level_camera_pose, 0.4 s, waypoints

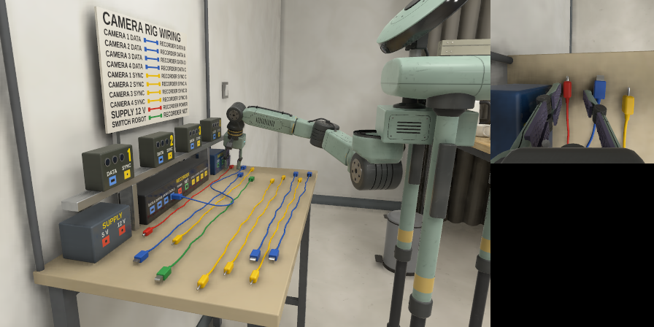R -53 356 1485, -8 95 30, 96 15 -25, 38. Base. Camera 381, 0 23 97, 100 0 0
R487589621492595530596515475038 B500500500

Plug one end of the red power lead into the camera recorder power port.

R488589621500596528596508475038
